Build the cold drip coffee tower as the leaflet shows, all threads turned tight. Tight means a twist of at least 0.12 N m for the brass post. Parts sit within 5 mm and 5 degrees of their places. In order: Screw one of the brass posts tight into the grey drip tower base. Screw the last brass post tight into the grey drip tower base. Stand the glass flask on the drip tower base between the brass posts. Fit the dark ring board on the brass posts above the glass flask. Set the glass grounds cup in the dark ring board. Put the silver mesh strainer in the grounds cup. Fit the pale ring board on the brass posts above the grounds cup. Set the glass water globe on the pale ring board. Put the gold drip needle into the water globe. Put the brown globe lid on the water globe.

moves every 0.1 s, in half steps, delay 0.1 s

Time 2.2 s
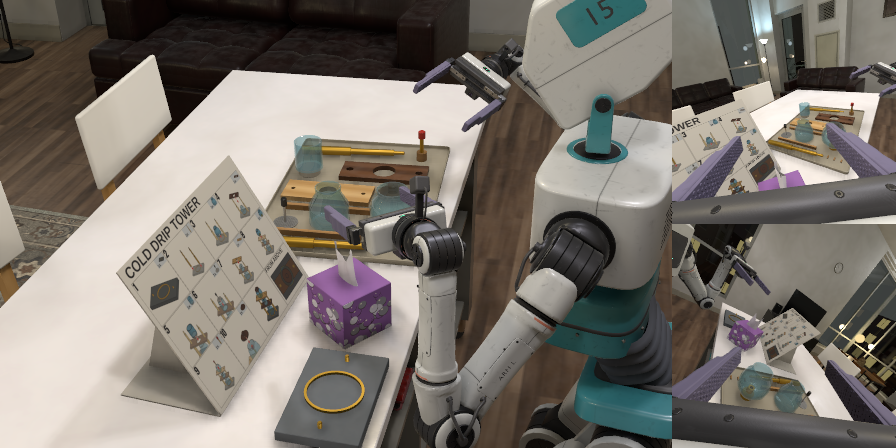C531 R542704704434510426430458557128e639741722 L499695590463520591592499538128e528756518

hold
R500496500 L500496500
R500482500e500482500 L500482500e500482500
R500466500e500466500 L500466500e502466501
R500454500e500456500 L500454500e498454499
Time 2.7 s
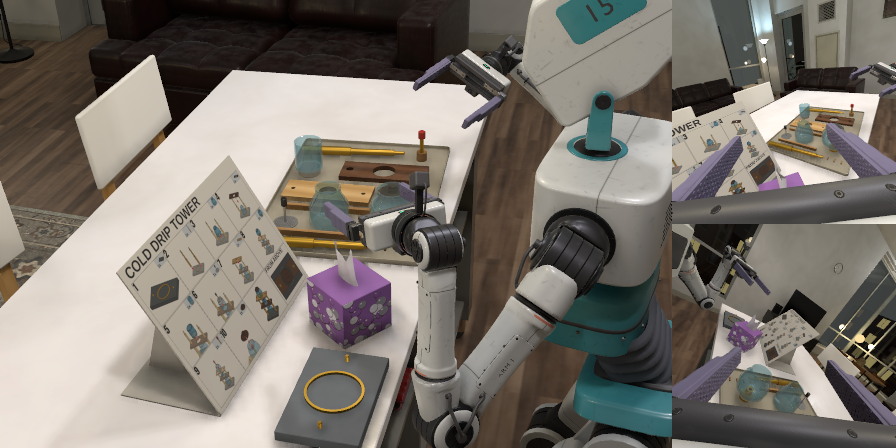C531 R542701704434510426430458557128e638739723 L499692590463520591592498538128e527754518

R500448500e498454504 L500448500e492448494
R500454500e499456502 L500454500e495454496
R500460500e500460500 L500460500e500460500
R500462500e501462498 L500462500e501464503
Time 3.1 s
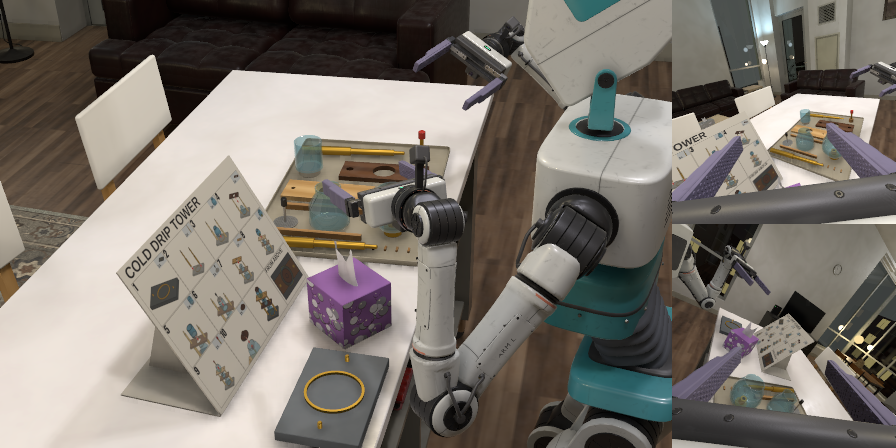C531 R542690704434511426430458557128e638729723 L499682590463520591592499538128e526743517

R500462500e500462500 L500460500e501462503
R500464500e501462498 L500464500e504464502
R500472500e504466495 L500474500e511474505
L500488500e510490506
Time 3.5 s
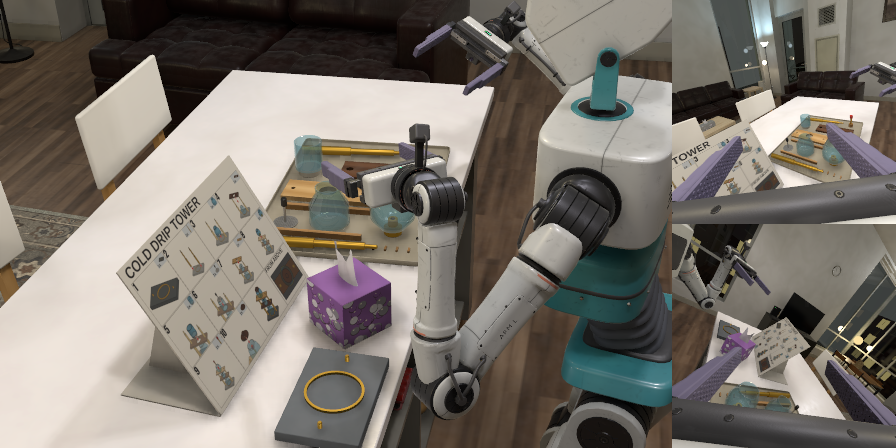C531 R542682704434511426430458557128e638721723 L499674590463520591592498538128e526735517

hold
hold
hold
hold
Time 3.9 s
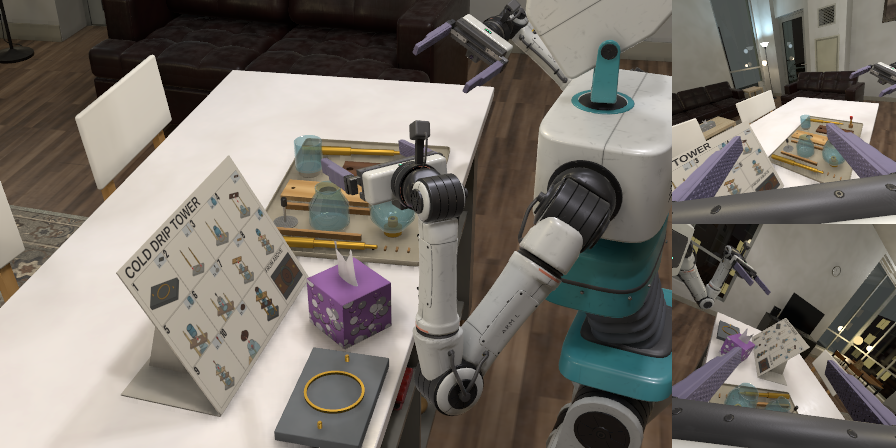C531 R542682704434510426430458557128e639718722 L499673590463520591592499538128e528734518

R508488512500506496500 L488494487496498498500
R515476526499512491500 L476492469491496496500
R523466538501518487500 L478500450484494496500
R527458546502522484500 L484510435481492494500e504462443
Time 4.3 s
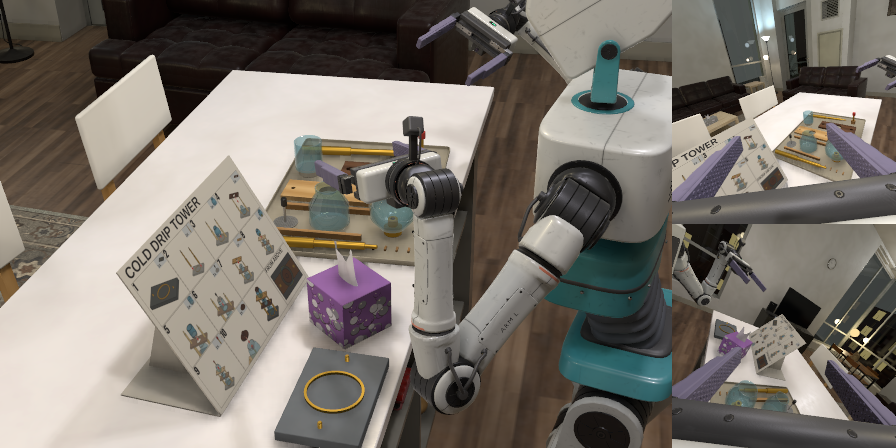C531 R544678708430514430431461562128e641716723 L496672585462525589592499540128e526730515

R528458546501522483500 L500522433482492492500e526470431
R527460544501520483500 L516530440483492493500e542482435
R522468537501516487500 L519528454487494495500e541490452
R515476526501512492500 L514520467489496495500e532492465
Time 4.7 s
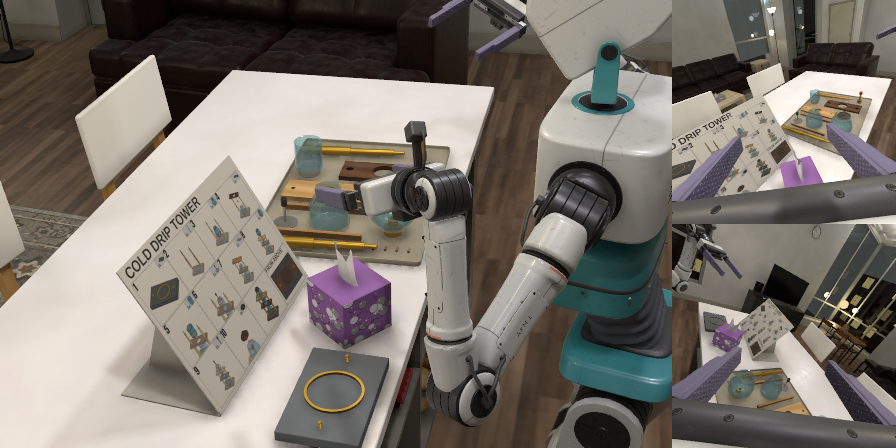C531 R550669718422524442438469572128e649705727 L497677571458538582589500546128e531725502

R507490514500506496500 L507512483e517492479
hold
hold
hold
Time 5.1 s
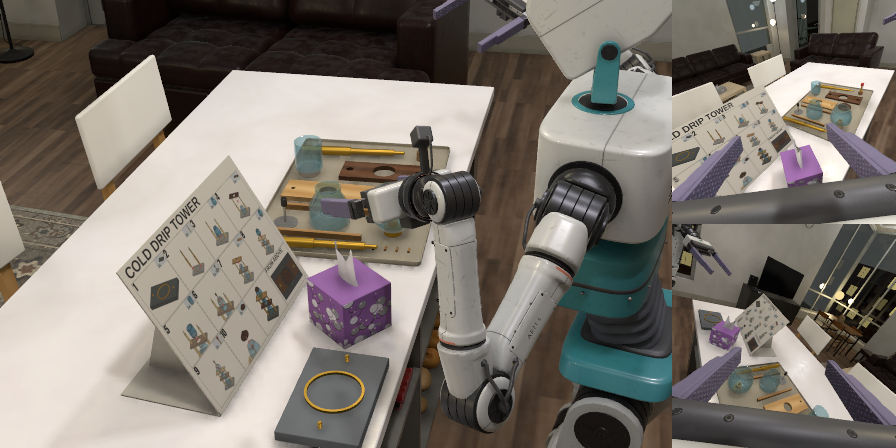C531 R552667721420526445440471574128e652701727 L498679568458542580588500547128e536724497

hold
B500500504
B499500511
B498500518
B497500525
